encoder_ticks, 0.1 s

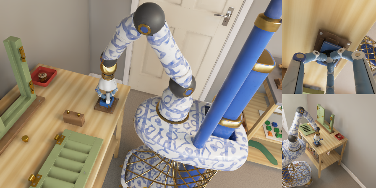R joints -32 30 -44 132 43 32 144, 391 -41 41, 0 1 -100, -98 19 0, 15, tips 0 -15 132, 17 2 132, -10 11 131. Torso joints 495. Base. Camera 192 709 823, 3 -73 -68, -97 -17 14
1688,2394,1543,3555,2536,2413,3690,15,0,-15,132,17,2,132,-10,11,131,495,0,0,2048

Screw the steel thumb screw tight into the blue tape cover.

1676,2400,1528,3560,2555,2415,3744,0,0,-2,123,-7,4,118,1,-8,117,495,0,0,2048
